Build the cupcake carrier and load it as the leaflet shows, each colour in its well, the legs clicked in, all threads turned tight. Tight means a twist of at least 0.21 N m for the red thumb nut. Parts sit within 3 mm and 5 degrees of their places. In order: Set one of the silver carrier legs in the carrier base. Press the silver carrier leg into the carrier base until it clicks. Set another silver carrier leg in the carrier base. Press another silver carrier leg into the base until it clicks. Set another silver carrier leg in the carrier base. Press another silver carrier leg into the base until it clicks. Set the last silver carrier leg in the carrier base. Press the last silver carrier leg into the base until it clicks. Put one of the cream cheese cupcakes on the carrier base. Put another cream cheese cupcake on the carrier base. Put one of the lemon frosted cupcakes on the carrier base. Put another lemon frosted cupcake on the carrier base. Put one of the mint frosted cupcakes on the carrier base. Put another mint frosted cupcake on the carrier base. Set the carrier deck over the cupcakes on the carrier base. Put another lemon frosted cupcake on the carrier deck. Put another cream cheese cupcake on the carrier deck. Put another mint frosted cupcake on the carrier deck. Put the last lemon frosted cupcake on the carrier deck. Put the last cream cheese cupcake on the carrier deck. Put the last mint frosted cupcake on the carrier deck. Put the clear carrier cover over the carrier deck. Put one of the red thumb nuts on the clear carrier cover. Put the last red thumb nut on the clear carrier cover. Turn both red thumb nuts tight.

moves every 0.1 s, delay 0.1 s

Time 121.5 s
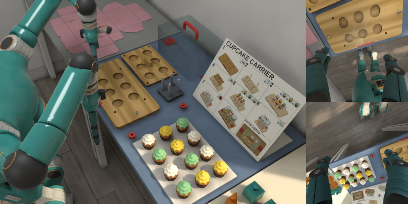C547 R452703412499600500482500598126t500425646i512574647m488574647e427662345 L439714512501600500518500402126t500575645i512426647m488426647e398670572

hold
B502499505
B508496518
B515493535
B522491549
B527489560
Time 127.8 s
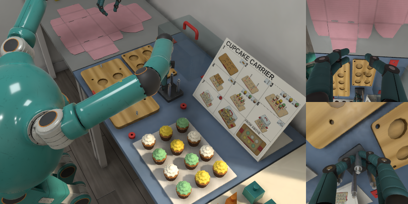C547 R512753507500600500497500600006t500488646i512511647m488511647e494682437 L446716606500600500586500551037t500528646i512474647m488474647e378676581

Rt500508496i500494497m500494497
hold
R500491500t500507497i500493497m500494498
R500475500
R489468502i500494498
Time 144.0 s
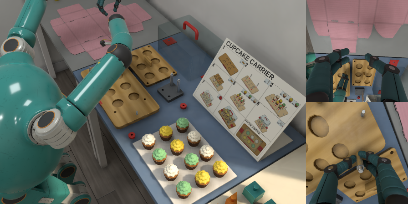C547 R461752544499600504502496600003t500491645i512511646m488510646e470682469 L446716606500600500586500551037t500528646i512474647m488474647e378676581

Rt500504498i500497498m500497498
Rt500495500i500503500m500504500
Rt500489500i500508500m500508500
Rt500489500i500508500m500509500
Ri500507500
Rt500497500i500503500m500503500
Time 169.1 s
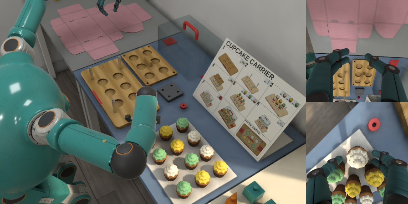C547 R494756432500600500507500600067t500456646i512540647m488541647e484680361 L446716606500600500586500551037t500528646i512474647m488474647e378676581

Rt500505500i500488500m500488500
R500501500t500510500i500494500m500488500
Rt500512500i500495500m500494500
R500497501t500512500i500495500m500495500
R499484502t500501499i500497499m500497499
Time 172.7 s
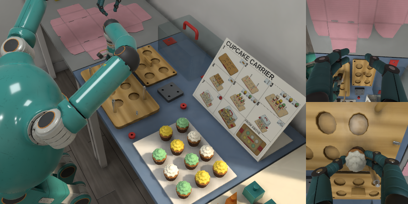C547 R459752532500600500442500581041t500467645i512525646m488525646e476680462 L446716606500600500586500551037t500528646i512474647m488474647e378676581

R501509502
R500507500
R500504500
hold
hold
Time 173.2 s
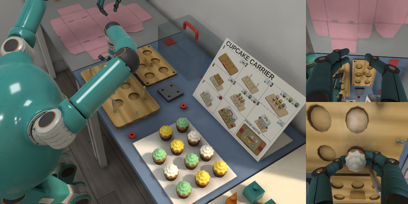C547 R459756533500600500442500581041t500467645i512525646m488525646e477682463 L446716606500600500586500551037t500528646i512474647m488474647e378676581

R500501500i500498500m500497500
Rt500501500i500499500m500499500
Rt500499500i500501500m500501500
Rt500497500i500502500m500502500
Rt500496500i500504500m500504500
R500496500t500496500i500505500m500505500
R500482500t500489500i500515500m500515500
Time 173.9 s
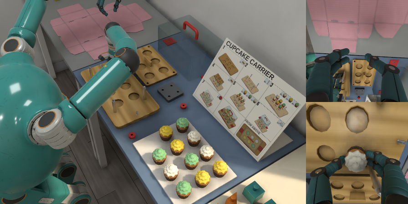C547 R459756533500600500442500581049t500463645i512529646m488529647e477682463 L446716606500600500586500551037t500528646i512474647m488474647e378676581

R501467499t500482500i500522500m500522500
R503456497t500481500i500523500m500523500e496475491
R506453493500502500500t500489500i500515500
R517465480500505500500
R528483467499508500500
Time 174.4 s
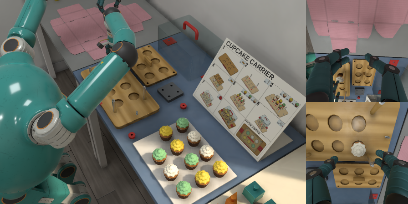C547 R462735529500600500444500583093t500444645i512554647m488554647e477671456 L446716606500600500586500551037t500528646i512474647m488474647e378676581

R535494460499510500500e524490460
R535498459500511500500e523492458
R534498459500511500500e521495457
R535499459499511500500e517496458
R536499459499510500500e514497458
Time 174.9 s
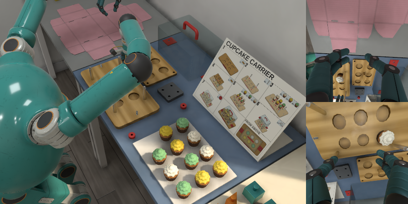C547 R481733506500600500462500593094t500444645i512555647m488555647e489668433 L446716606500600500586500551037t500528646i512474647m488474647e378676581

R535498459500510500500
R535499459500511499500
R535500459499511499500
R535501459499510500500e505503461
R535503458499510500500e502502462
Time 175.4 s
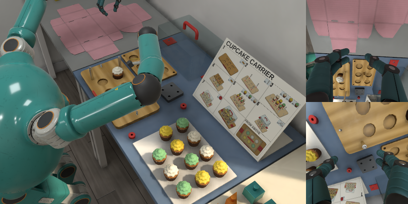C547 R499733483500600500481500598094t500444645i512555647m488555647e495669410 L446716606500600500586500551037t500528646i512474647m488474647e378676581

R535505459500511500500e501505463
R535506459500511500500e501508466
R535506459499510500500e499507468
R534507459499510499500
R534507459499511499500
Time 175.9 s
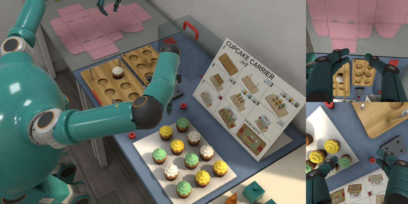C547 R518736461500600500501500600094t500444645i512555647m488555647e494672391 L446716606500600500586500551037t500528646i512474647m488474647e378676581

R535507458500511500500
R535507459500510500500
R533507460499510500500e496507481
R528507466499509500500e496503487
R521506475500507499500
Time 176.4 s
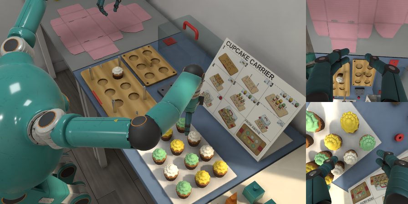C547 R535740439499600500520500598094t500444645i512555647m488555647e493677379 L446716606500600500586500551037t500528646i512474647m488474647e378676581

R511503486
hold
R500500500
R500500501
R500503500t500506500i500496500m500496500
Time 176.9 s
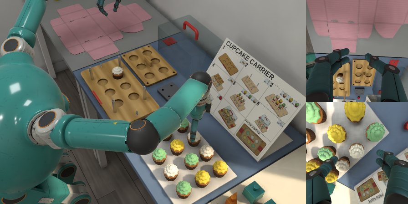C547 R538741436500600500523500597094t500444645i512555647m488555647e492678378 L446716606500600500586500551037t500528646i512474647m488474647e378676581

R501515499t500514500i500488500m500488500
R502529498t500512500i500488500m500488500
R501533499i500488500m500488500
R500529500t500503500i500488500m500488500
R500519500t500503500i500488500m500488500
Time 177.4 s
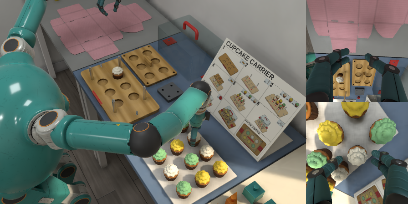C547 R538754435500600500523500597066t500457646i512539647m488540647e494682378 L446716606500600500586500551037t500528646i512474647m488474647e378676581

R500510500t500505500i500488500m500488500
Rt500511500i500495500m500494500
Rt500512500i500495500m500495500
Rt500508500i500499500m500499500
R500497501t500501499i500495499m500495499
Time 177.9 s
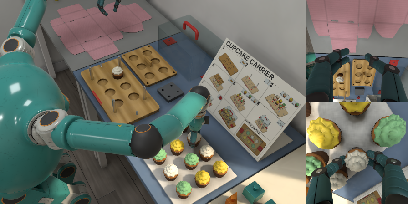C547 R538757435500600500523500597047t500467646i512530647m488530647e494683378 L446716606500600500586500551037t500528646i512474647m488474647e378676581

R499484501t500502499i500493499m500493499e498492501
R496469503
R487462511t500506499m500494499
R478463519
R471470527m500496499
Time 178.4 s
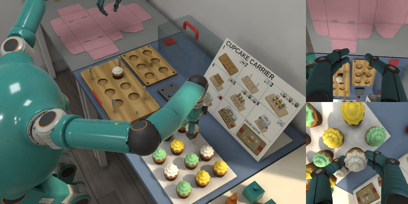C547 R533742440501600500523500597045t500465645i512527647m488527647e492677378 L446716606500600500586500551037t500528646i512474647m488474647e378676581

R465480531500499501500e500487513
R462489533e501488516
R461494535500499500500e502490519
R460497535e503492522
R460497535500499501500e502490524
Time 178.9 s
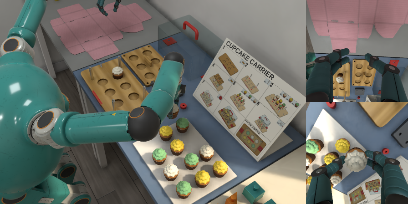C547 R513736458501600500522500598043t500466645i512527647m488527646e493671387 L446716606500600500586500551037t500528646i512474647m488474647e378676581

R461497535e501489526
R461497535500499501500t500505499i500495499m500495499
R460496535
R460497535501499500500
R460498534501498500500e496490535
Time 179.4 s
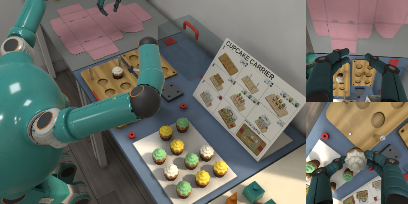C547 R492734477501600499520500598042t500467645i512526647m488526646e493666404 L446716606500600500586500551037t500528646i512474647m488474647e378676581

R460499534e494490537
R460502535500499501500e492492539
R461504535e491495541
R461504534501499501500e489497541
R460504534e486497541
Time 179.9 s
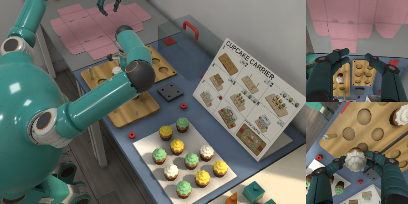C547 R471735496500600499518500598042t500467645i512525646m488525646e489662426 L446716606500600500586500551037t500528646i512474647m488474647e378676581

R460505534500499500500e484499541
R460504534500499500500e481500542
R460505534500499501500e479502540
R461506533501499501500e477504539
R466515529e480509535
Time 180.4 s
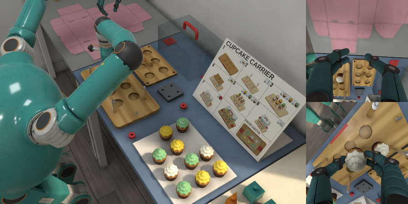C547 R449738515500600499516501599041t500467645i512525646m488525646e478663449 L446716606500600500586500551037t500528646i512474647m488474647e378676581

R473524524e483512531
R485530514
R495529504
R499518499
R500505500
